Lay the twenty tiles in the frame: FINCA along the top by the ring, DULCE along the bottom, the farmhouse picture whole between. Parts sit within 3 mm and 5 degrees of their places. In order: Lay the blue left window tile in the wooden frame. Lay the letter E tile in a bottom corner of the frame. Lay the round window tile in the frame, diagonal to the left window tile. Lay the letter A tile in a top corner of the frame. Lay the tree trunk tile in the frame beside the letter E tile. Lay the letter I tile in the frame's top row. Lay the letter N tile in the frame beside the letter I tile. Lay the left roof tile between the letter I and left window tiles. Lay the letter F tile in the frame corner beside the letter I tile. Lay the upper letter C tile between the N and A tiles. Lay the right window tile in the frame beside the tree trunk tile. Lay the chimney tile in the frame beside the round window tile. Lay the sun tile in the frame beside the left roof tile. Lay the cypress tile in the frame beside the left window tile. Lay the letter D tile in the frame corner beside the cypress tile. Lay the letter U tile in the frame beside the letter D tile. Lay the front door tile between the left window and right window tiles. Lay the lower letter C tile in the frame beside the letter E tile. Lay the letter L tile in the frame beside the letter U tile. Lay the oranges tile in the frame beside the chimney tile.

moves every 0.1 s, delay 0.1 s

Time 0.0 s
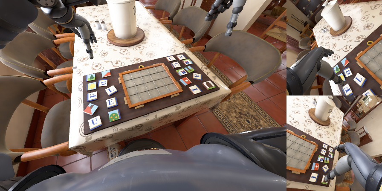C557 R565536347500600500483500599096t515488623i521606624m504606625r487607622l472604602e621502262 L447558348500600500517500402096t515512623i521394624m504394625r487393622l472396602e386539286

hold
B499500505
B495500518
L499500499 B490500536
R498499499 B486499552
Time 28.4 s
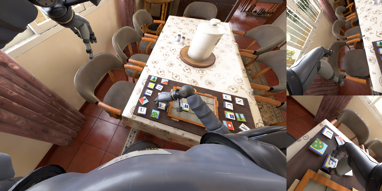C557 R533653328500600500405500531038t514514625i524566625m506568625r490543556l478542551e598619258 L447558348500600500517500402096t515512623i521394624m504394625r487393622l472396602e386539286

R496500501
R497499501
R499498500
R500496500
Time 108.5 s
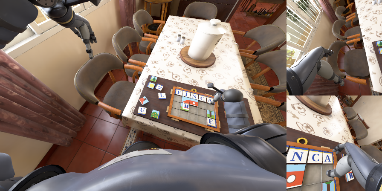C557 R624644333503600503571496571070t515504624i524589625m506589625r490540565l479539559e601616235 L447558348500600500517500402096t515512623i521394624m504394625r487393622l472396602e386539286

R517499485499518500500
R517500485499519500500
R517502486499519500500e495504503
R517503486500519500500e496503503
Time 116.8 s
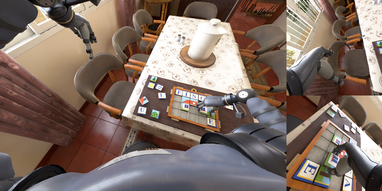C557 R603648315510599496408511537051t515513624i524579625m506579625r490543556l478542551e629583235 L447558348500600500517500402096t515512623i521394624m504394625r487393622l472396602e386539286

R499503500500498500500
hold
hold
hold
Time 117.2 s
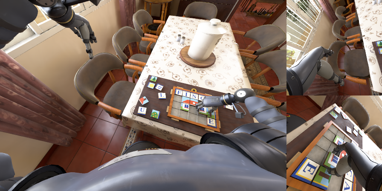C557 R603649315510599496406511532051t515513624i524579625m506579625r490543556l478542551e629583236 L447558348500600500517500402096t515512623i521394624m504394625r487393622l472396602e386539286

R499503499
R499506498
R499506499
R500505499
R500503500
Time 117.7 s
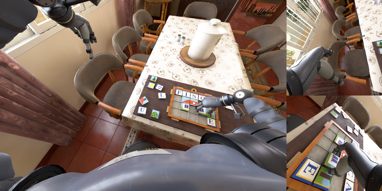C557 R603651315510599496406511532051t515513624i524579625m506579625r490543556l478542551e629584236 L447558348500600500517500402096t515512623i521394624m504394625r487393622l472396602e386539286

hold
hold
hold
R500500500t501505500i500498500m500498500
R500501500t499500500i500499500m500499500
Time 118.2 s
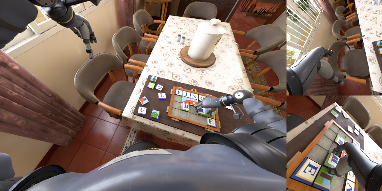C557 R603652315510599496406511532051t515513624i524579625m506579625r490543556l478542551e629584236 L447558348500600500517500402096t515512623i521394624m504394625r487393622l472396602e386539286

Rt500498500i500502500m500501500
Rt500497500i500503500m500503500
R500498499t500497500i500504500m500504500
R500496499t500493500i500508500m500508500r500499502l500499501
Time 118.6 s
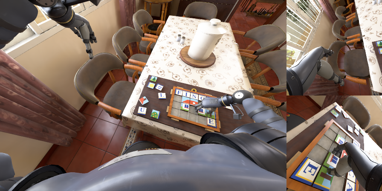C557 R603652315510599496406511532056t515510624i524581625m506581625r490543556l478542551e629584236 L447558348500600500517500402096t515512623i521394624m504394625r487393622l472396602e386539286

R499492500i500507500m500508500r500497503l500498505
R498489500r500498506l500499504
R492489502500502500500i500502500r500499504l501498504
R483490504500505501500r500500503l501499504
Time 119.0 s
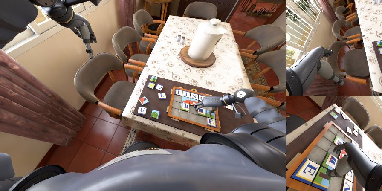C557 R602649315510599496406511532070t515504625i524588625m506589625r490540560l478540555e629584236 L447558348500600500517500402096t515512623i521394624m504394625r487393622l472396602e386539286

R471492507500507501500r500501504l501499504
R461493509501509501500
R454494511501510501500r500500502
R451494512501509501500r500500502l500500501
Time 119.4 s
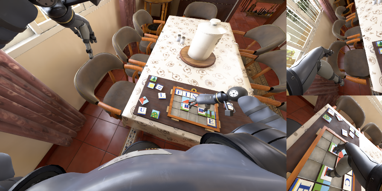C557 R591646318509600496409510541070t515504624i524589625m506590625r490541564l479539558e629584237 L447558348500600500517500402096t515512623i521394624m504394625r487393622l472396602e385539286

R450495512501509502500r500499501
R450496511501510502500r500499501
R450498511501510502500
R450499512501510502500
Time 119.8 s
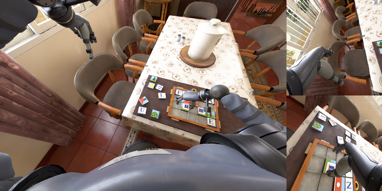C557 R567644323507600496417508555071t515504624i524589625m506590625r490540566l479539559e628588246 L447558348500600500517500402096t515512623i521394624m504394625r487393622l472396602e386539286

R449500512501510502500
R449501511501509502500e466542519
R450503511501509502500
R450504511502510501500
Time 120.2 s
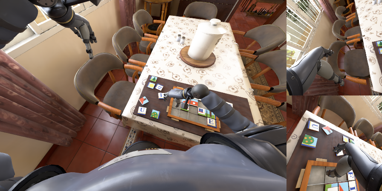C557 R545644329503600496425505566071t515504624i524589625m506590625r490540566l479539559e617602256 L447558348500600500517500402096t515512623i521394624m504394625r487393622l472396602e386539286

R450505512502510501500
R450506512501509501500
R450508511501509501500
R451508511502509501500
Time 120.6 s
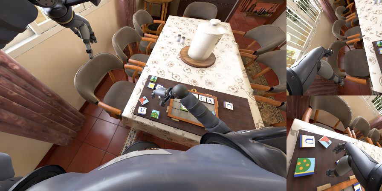C557 R527646333502600497434503575071t515504624i524589625m506590625r490540566l479539559e598617264 L447558348500600500517500402096t515512623i521394624m504394625r487393622l472396602e386539286

R454508510502509501500
R459509509502509501500
R470508506501508501500
R481505504501505501500
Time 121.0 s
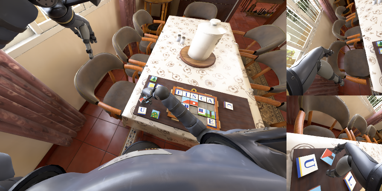C557 R505650338500600499446501584071t515504624i524589625m506590625r490540566l479539559e579625269 L447558348500600500517500402096t515512623i521394624m504394625r487393622l472396602e386539286

R492503502
R498502500500501500500
R501501500
hold
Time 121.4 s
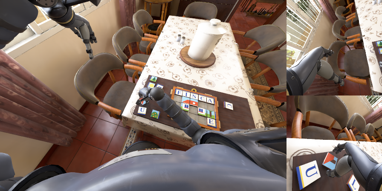C557 R502652339500600500449500586071t515504624i524589625m506590625r490540566l479539559e573627269 L447558348500600500517500402096t515512623i521394624m504394625r487393622l472396602e386539286

hold
hold
R500504500t500505500i500495500m500495500
R501508500
R501509500i500495500m500495500
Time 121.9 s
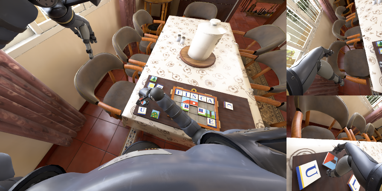C557 R502653339500600500449500586066t515506624i524587625m506587625r490540566l479539559e573627269 L447558348500600500517500402096t515512623i521394624m504394625r487393622l472396602e386539286

R500508500t500504500i500495500m500495500
R500505500t500504500i500495500m500495500
Rt500504500i500495500m500495500
Rt500504500i500495500m500495500
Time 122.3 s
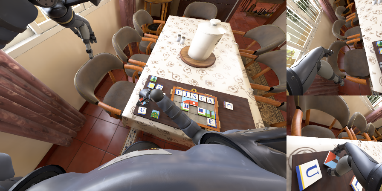C557 R502656339500600500449500586055t515511624i524581625m506581625r490540566l479539559e573627268 L447558348500600500517500402096t515512623i521394624m504394625r487393622l472396602e386539286

Rt500504500i500495500m500495500
Rt500501500i500499500m500499500
Rt500505500i499498500m500498500l500500499
Rt500510499i499497499m500497498r500500497l501500497
Rm500496499
Rt501511499i500495499m500495499r500500497
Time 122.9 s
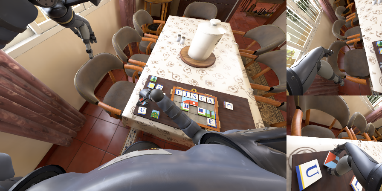C557 R502656339500600500449500586052t515512624i524578625m506579625r490540564l479539558e573627267 L447558348500600500517500402096t515512623i521394624m504394625r487393622l472396602e386539286

Ri500494500r500500497l501501497
hold
Rr500500497
R500499500r500500497l500500498
